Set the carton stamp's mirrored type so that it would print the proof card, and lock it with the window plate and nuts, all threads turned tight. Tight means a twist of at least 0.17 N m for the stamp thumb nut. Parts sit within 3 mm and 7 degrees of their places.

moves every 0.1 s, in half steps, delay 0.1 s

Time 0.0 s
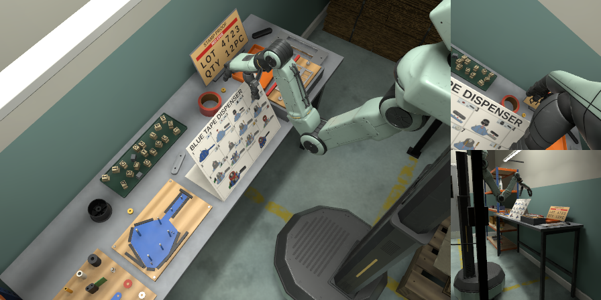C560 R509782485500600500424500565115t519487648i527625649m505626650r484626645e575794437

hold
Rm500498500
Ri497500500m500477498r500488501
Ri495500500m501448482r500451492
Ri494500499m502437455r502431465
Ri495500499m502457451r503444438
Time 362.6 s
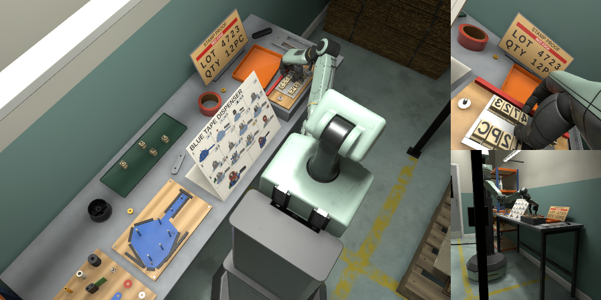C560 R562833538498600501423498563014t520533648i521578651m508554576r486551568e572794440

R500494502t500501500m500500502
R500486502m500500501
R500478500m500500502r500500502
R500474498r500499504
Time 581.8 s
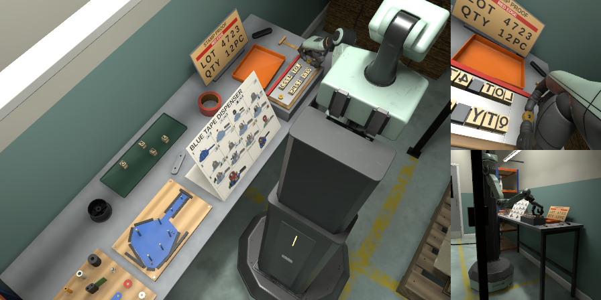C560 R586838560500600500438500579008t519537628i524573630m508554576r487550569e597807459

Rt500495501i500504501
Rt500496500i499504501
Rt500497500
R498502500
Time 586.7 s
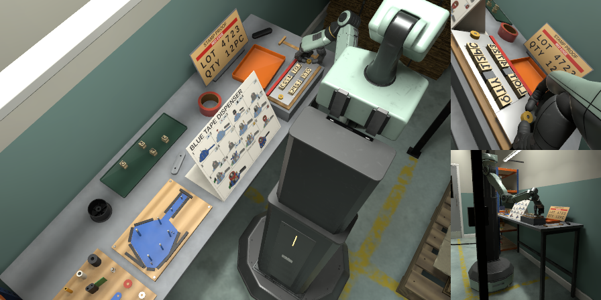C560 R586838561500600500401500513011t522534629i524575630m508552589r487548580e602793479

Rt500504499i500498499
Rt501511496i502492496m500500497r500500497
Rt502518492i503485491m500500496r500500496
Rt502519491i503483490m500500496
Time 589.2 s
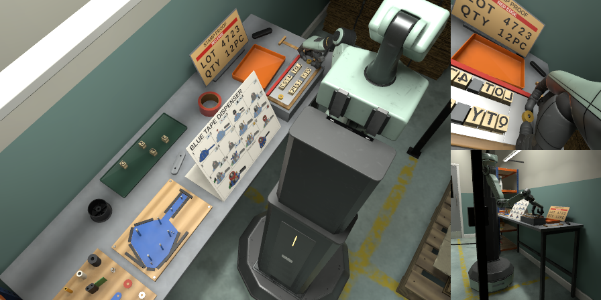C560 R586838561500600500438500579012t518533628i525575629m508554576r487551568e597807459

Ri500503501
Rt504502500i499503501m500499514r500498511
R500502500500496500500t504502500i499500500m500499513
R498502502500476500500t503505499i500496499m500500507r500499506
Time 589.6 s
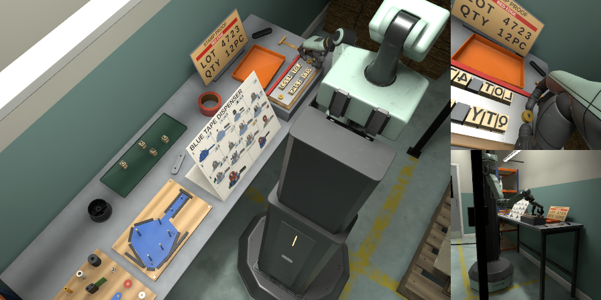C560 R586838561500600500438500579015t519531628i524577630m508552580r487549571e597807459

R498502502500454500500t501507498i501493498m500500497r500501497
R500502502500434500500r500500496
R500500500500422500500i500496500m500500496r500500497
R500500500498428500500t499501500i500498500m500500496r500500497
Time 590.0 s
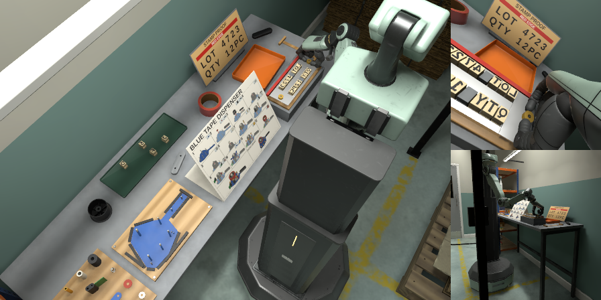C560 R586838561500600500416500555007t523536627i524573628m508552585r487549575e599802466

R502500502498440500500t498502499i500496499m500500496r500501497
R502500502500464500500t499509496i502490496m500501497r500501497
Rt500516493i503484492m500501498r500501498
Rt500516492i503483491m500501498r500501498
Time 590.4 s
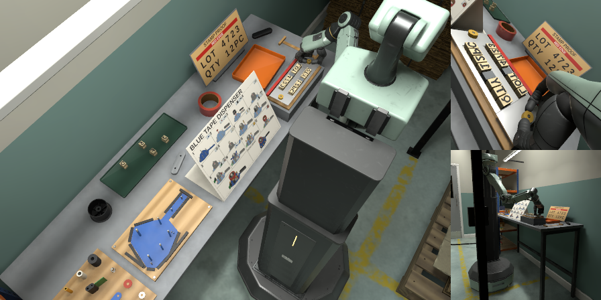C560 R586838561500600500401500516006t524537628i524573629m508552580r487550572e602793478

R500500500498504500500t500519492i504481491m500501497r500501498
R502502500498526500500i504481490r500501498
R502502500500550498500
R504502502500570498500
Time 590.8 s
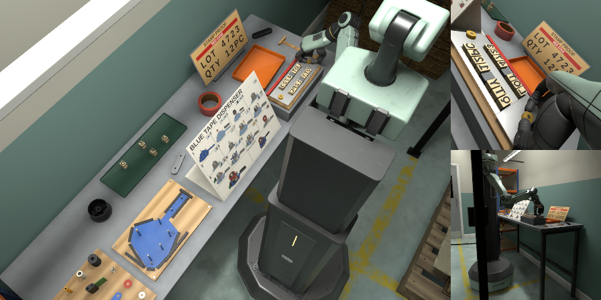C560 R586838561499600500402500522007t523537628i524572630m508554577r487551569e601795476

R504504504500578500500
R506504505500572500500
R506502505500560500500
R508502505500536498500
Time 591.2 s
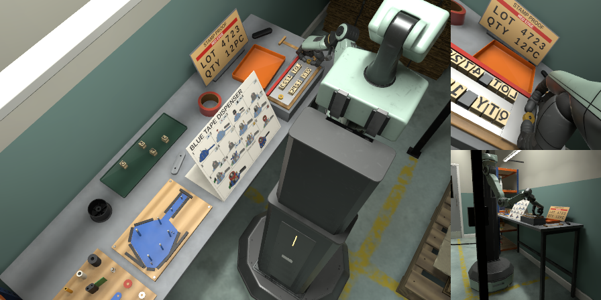C560 R585838560500600500423500563007t518538628i524572630m508554576r487551568e598804463

Rt508519490m500500499r500500499
R508502505500504500500
hold
Rt507515493i503486492
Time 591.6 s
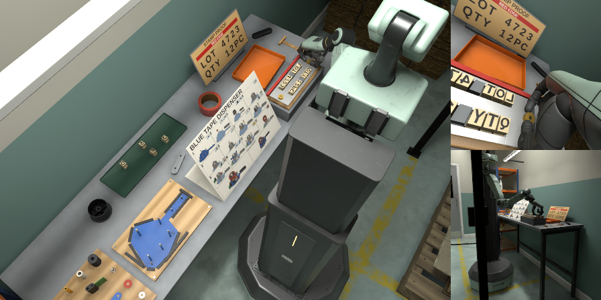C560 R585838560500600500437500578006t517538628i524572630m508554576r487551568e596806459

Rt502505498i501495498
R508502503t499500500i499500500
Rt499499500i499501500
Rt499498500i499501500
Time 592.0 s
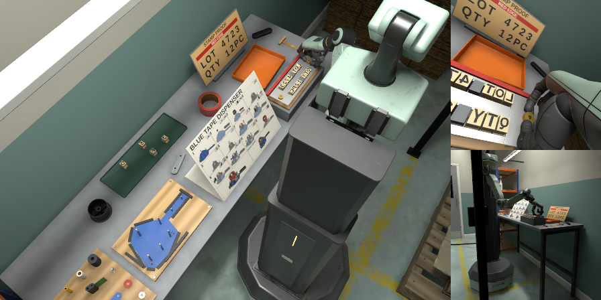C560 R585838560500600500438500578007t518537629i525572630m508554575r487551567e596806459

Ri499501500
R504502502t499497500i499503500
Rt499496500i499504500
Rt500498500i499504501
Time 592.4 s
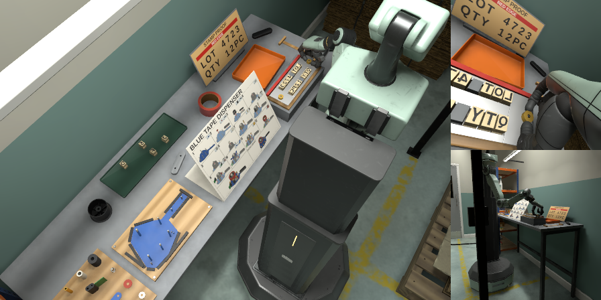C560 R586838561500600500438500579010t517535629i524574630m508554575r487551567e597806459

hold
Ri500503501
Rt500501500
R500502500500496500500
R498502500500476500500
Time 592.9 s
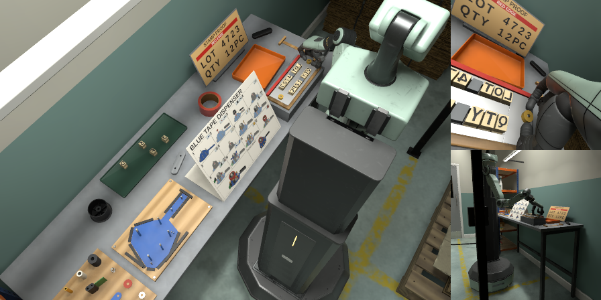C560 R586838561500600500438500579014t517533629i524578630m508554575r487551567e597806459

R498502502500452500500
R500502502500434500500
R500502502500424500500i499500501
R500502500500428500500
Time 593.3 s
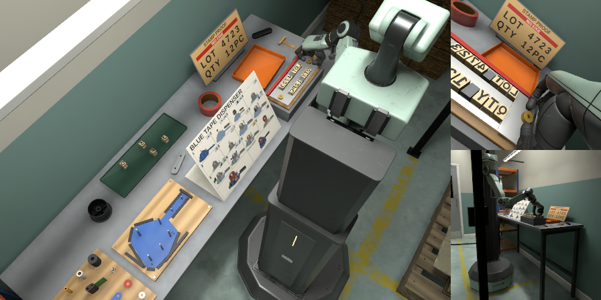C560 R586838561500600500416500555014t517533629i524578630m508554575r487551567e599802467

R500502500498440500500t505501500m500498514r500497513
R500502500498466500500t505505500i500496501
hold
R502502498t501499500i500496501r500500502
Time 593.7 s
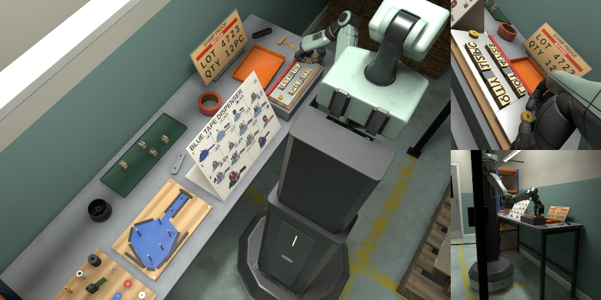C560 R586838561500600500401500514011t521535629i523577630m508552587r487548578e602793478

Rt501498500i500496501
Rt501502499i500497499
Rt502511496i502491495m500500497r500501497
Rt502518492i503485491m500500496r500500496
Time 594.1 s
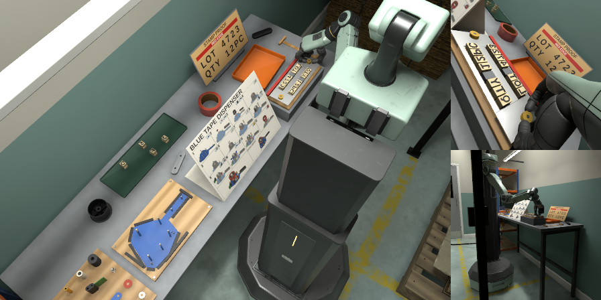C560 R586838561500600500401500514008t522536629i524573630m508552589r487548580e602793479

R502502500500504500500i503485492m500500496
R502502500500526500500t502517492i503484491m500500496r500500497
R502502500500550498500i503483491m500500496r500500497
R502502500502568498500m500500496r500500497
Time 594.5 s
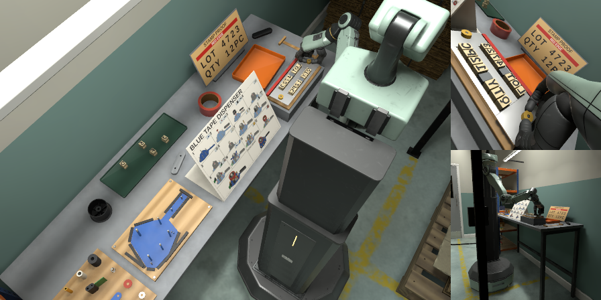C560 R586838561500600499404500527005t521538628i524572630m508552583r487549575e601795476

R504502500502578500500t505517491m500500496r500501497
R506502501500574500500m500500496r500501497
R506502503500562500500
R508502505502538498500m500501498r500501497
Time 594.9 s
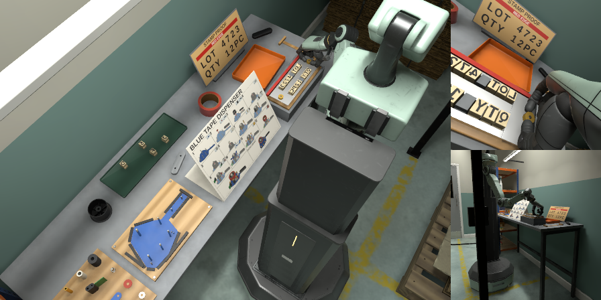C560 R585838560500600499430500572005t518538628i524572630m508552578r487549571e598804463

hold
hold
Rt506513495i502488494m500501499r500501499
Rt502505498i501496498m500500499r500500501
Rt500499500i499500500m500499500
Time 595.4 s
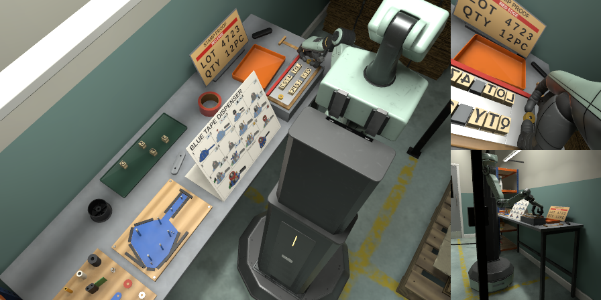C560 R585838560500600500438500578006t518538628i524572630m508553577r487550568e596807459

Ri499501500m500499501
Rt499498500i499501500
Ri500501500
R504502502t499497500i500503500
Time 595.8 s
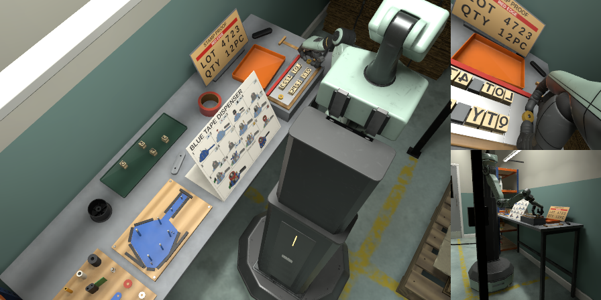C560 R586838561500600500438500579008t518536628i524574630m508553577r487550569e596807459

hold
Rt500499500i499503501
R500500502
R500500502500496500500t500501500
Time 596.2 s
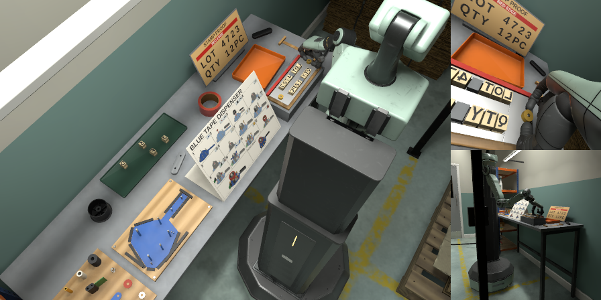C560 R586838561500600500439500579012t517534628i524576629m508553577r487550569e597807459

R498500502500476500500
R498502502500452500500
R500502502498434500500
R500502502498424500500
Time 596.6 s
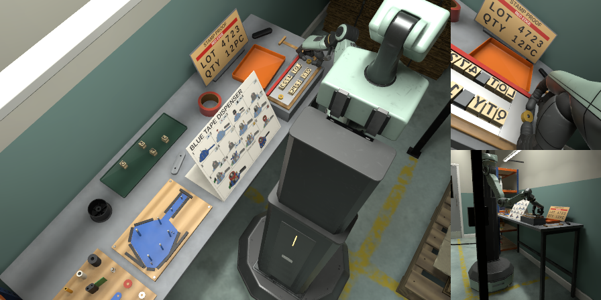C560 R586838561501600501421500561011t517534628i524577629m508553577r487550569e598804463

R500502502500428502500i500501501
R500500500500440502500t505501501i500500502m499500513r500498510
R500500498498466500500t505504501i500497502
Ri500496501r500499508
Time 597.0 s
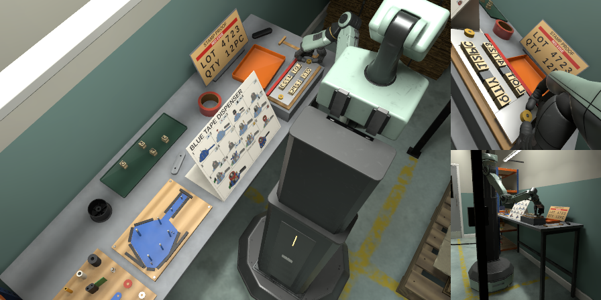C560 R586838561499600500401499515010t520535629i524577630m508552585r487548575e602794477

Rt501499500i500495500
Ri501495500
Rt501507497i501494497m500500498r500500499
Rt502516493i502488493m501500496r500500496
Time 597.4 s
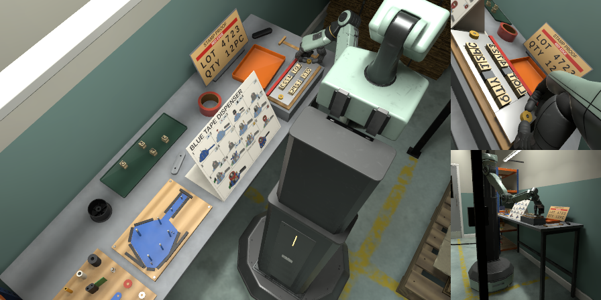C560 R586838561500600500401500514009t522534629i524572631m507552590r487548580e602793479

Rt503521490i503484490
R502500500502504500500t502516493i503487493m500500496r500500496
R502502500500526500500m500500496r500500497
R502502500500550498500i503486493m500500496r500500497
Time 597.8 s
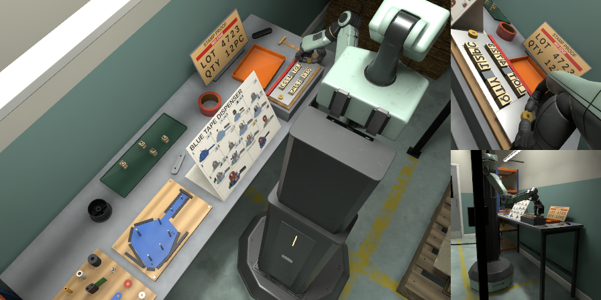C560 R586838561500600500402500518006t522537628i525572630m508553584r487548575e602793478

R504502500500568498500t503517492i502485492m500500496r500500497
R504502500500578500500t504518491i502483491m500500496r500501497
R504502500502572500500m500500496r500501497
R504502500502560498500r500501497
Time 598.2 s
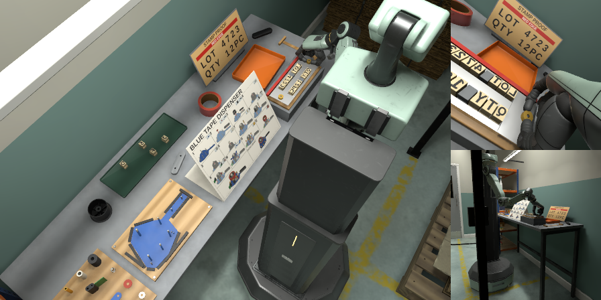C560 R586838561500600500423500564005t518539628i528572630m508553579r487549571e599802466

R502502498500536498500t507517491m500501498
R502502500t509517491i498484490r500501498
hold
Ri495484490m500501499r499502499
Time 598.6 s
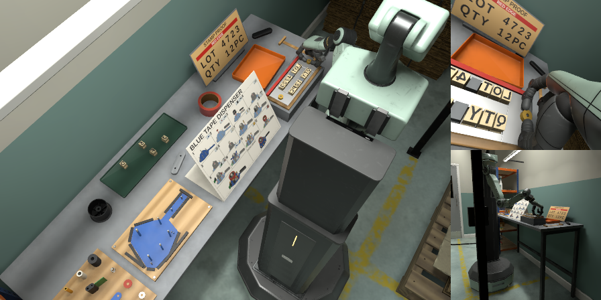C560 R587838561500600500438500579004t519539628i535570629m508554576r487550568e597806459

R496502498t505513494i492489493r500501500
Rt501505498i494497498m500499500
Rt500499500i500501500m500499501r501499500
Rr500499500
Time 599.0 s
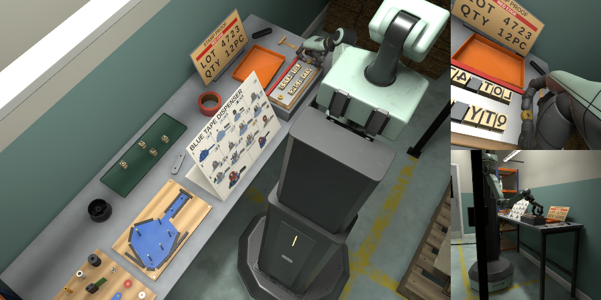C560 R586838561500600500438500579004t517539627i532571630m508554576r487551568e597806459

Rt502498500i502500500
R498500500i501501500
Rt502496500i498505501m500499504r500499504
Rt503496501i495508502m500499507r500499506
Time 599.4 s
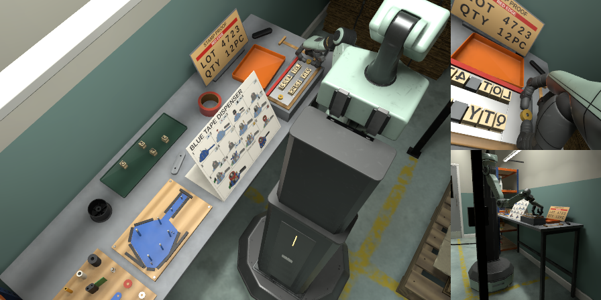C560 R587838561500600500438500579007t519537628i535572629m508553577r487550568e597806459

Rt503496501i494508502r500499506
Rt501500500i496506501
R502502500t500501500i496504501
hold
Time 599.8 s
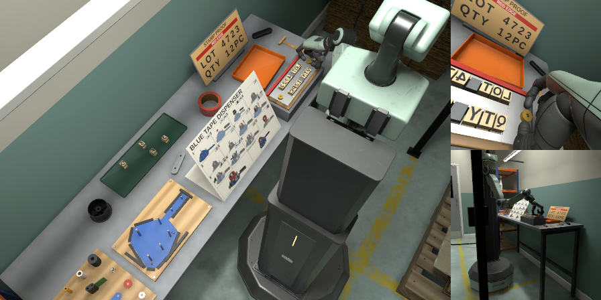C560 R586838561500600500438500579014t522533628i529579630m508552583r487549574e597806459

R502502500500496500500i498501501
R500502500500476500500
R500502502500454500500i500500501
R500504502498434500500
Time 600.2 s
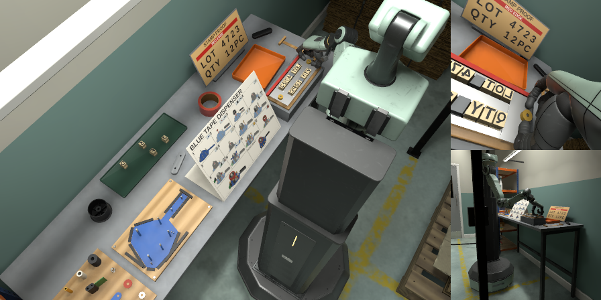C560 R586838561500600500432500574013t521534628i526580630m508552583r487549575e597806461

R498502500498422500500i501499501
R498502500500428500500i501499501
R498502500500442500500t501501500i499500501m500500506r500499505
R498502498498466500500t501504500i497496500
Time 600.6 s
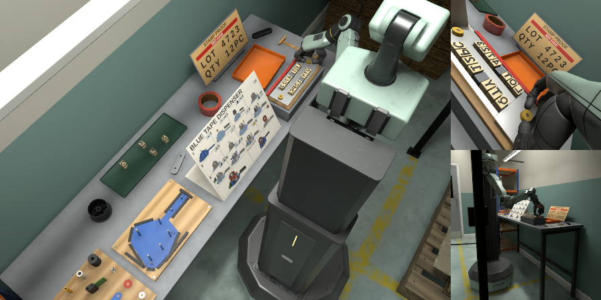C560 R586838561500600501403500524012t521534628i527578630m508552584r487549575e601796474

R500502498498488500500t501504500
Rt500504500i498496500
Rt500498500i500496501
Rt501505498i501495498m500500499r500500499
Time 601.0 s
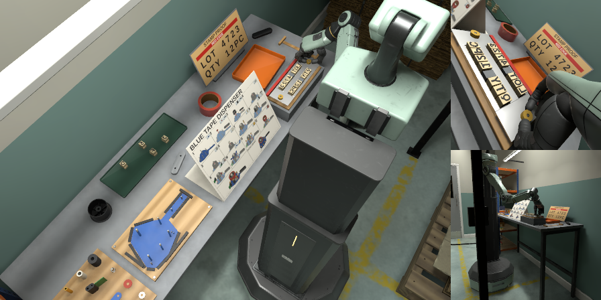C560 R586838561500600500401500513008t522537629i524575630m508552589r487548579e602793479

Rt501513494i502488494m500500496r500500497
Rt502519491i503484491r500500496
R502500500500506500500m500500496r500500496
R502500502500526500500t502519491i503482491m500500496r500500497
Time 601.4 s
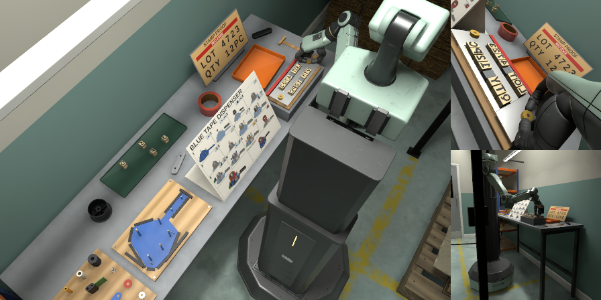C560 R586838561500600500401500514006t522538628i524573629m508552585r487548576e602793478

R502500502500550500500m500500496r500500497
R502502500500568500500m500500496r500501497
R504502500500578498500
R504502500502572498500m500500496r500501497
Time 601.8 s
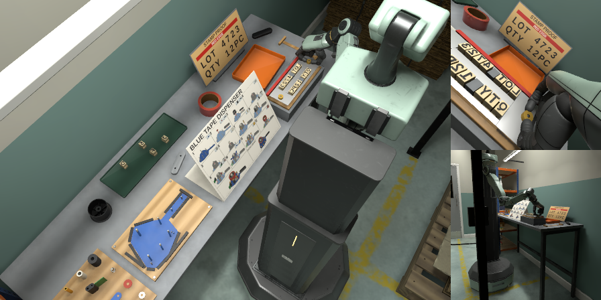C560 R586838561500600499411500546005t519539628i524573630m508552581r487549572e600800470

R504502500502560500500
R506502503500536500500t510519490m500501497r500501497
R506502503500514498500
hold
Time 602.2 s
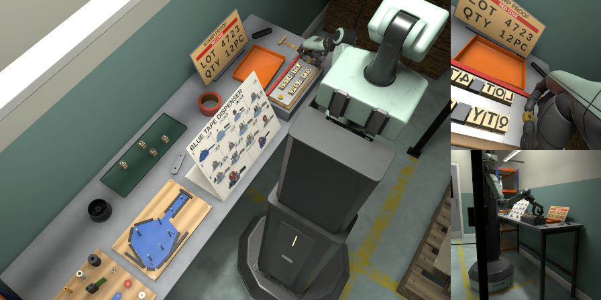C560 R586838560499600500437500578005t514539628i525573630m508553576r487550569e597806459

Rt512519490r500502499
Rt509515493i501487493r500501499
Rt503505498i500495498r500499500
Rt500499500i501500500
Ri500501500
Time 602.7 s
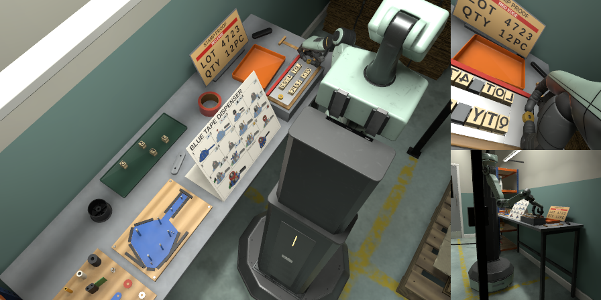C560 R586838560500600500437500578006t514539628i524573630m508553576r487551567e597807459

Rt500499500i500501500
Rt500499500i499501500
Rt500497500i500503500
Ri500504500
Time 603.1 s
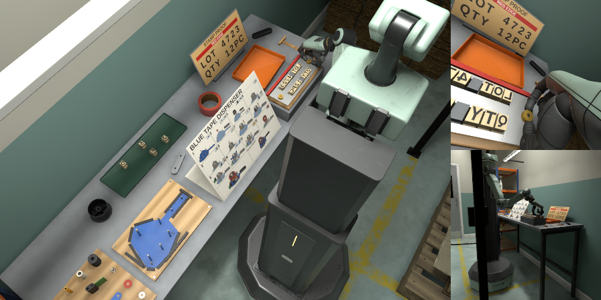C560 R586838561500600500438500579008t514537628i525575630m508553576r487550568e597807459

R500500502
Ri500502501
R498500500500496500500
R498500500500476500500
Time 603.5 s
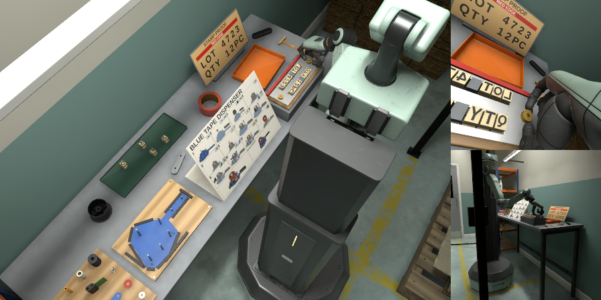C560 R587838561500600500439500579012t514535628i525578629m508553576r487550568e597806459

R500502502500452500500
R500502502500434500500
R498502502498424500500
R498502502498428500500i499500501
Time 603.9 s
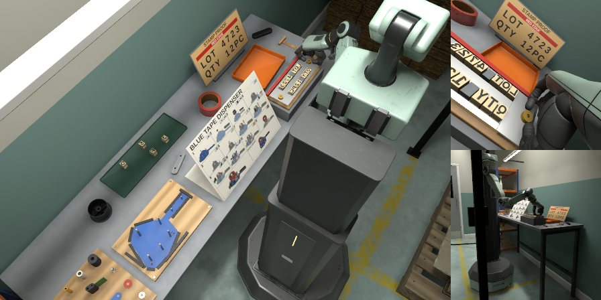C560 R586838561500600501416500555012t514535628i525578630m508553576r487550568e599802467

R500500500498440502500t508500501i498500501m500499514r500498512
R502500498500466502500t509504501i499497501
R502502498500490500500i500496501r500500509
Rt502499500i500496501
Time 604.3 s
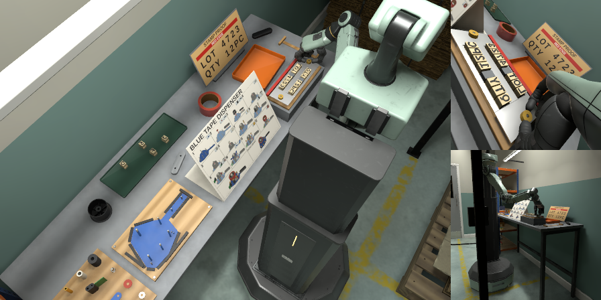C560 R586838561499600500401499514009t521536629i524576630m508552589r487548579e602793478

Rt501499499i500501500
Rt501507497i501494497m500500498r500500498
R500502500t502515494i503487494m500499496r500500496
Rt502519491i503483491
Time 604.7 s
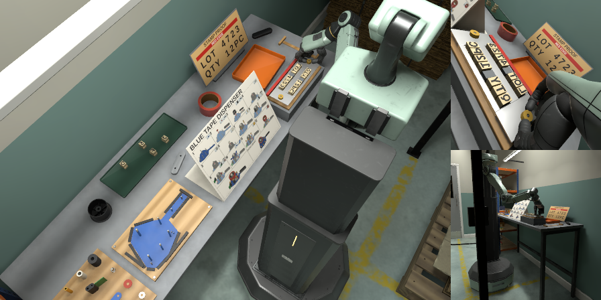C560 R586838561500600500401500514007t522537628i524573629m508552588r487549579e602793479

R500500500500504500500t501514494i502487494m500500496r500500496
R500500500500526500500m500500496r500500497
R502502500500550498500t502514494i503486494m500500496r500500497
R502502500500568498500t503516492i503485492m500500496r500501497
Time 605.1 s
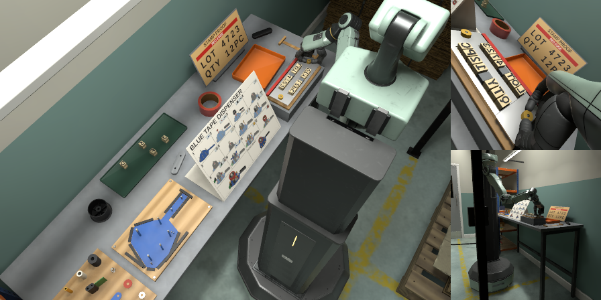C560 R586838561500600500404500527005t521538628i524573630m508552583r487549574e601795476

R502502500500578500500t504518491i503483491m500500496r500501497
R504502500502572500500i502483491m500500496r500501497
R504502500502558498500m500501497r500501497
R504502502500536498500t508518491
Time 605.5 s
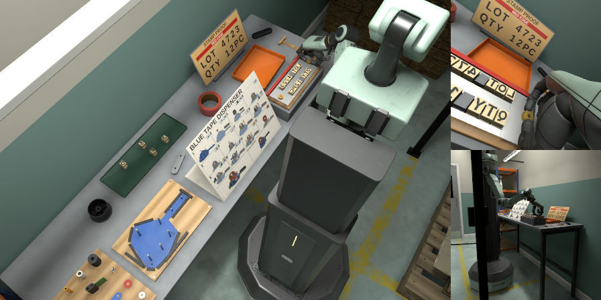C560 R586838561499600500430500572005t516539628i524573630m508552578r487550570e598804463

Rm500502499r500501498
R508502503
hold
Rt509515493i503487493
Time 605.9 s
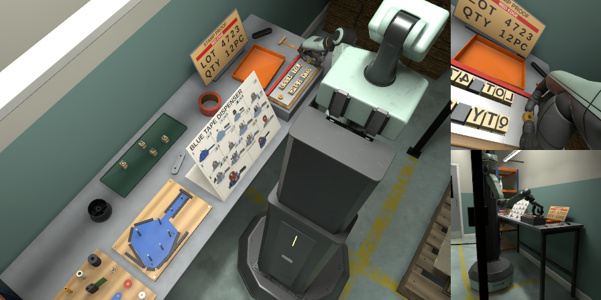C560 R586838560500600500437500578006t515538628i524573630m508554576r487551567e597806459

Rt503505498i501495498
Rt499500500i499500500
Rt499499500i499501500
Rt500498500i499501500
R504502502500502500500t500498500
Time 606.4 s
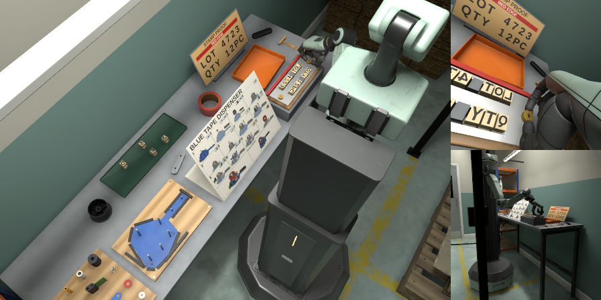C560 R586838561500600500438500578007t515538628i524574630m508554576r487551567e597806459

Rt500497500i499503500
hold
Ri499504501
R500500500
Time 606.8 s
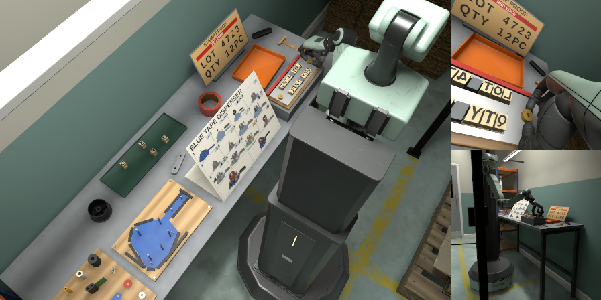C560 R587838561500600500438500579012t515535628i524576629m508554576r487551567e597806459

R498500500500496500500
R498502502500476500500
R498502502500452500500
R498502502498434500500
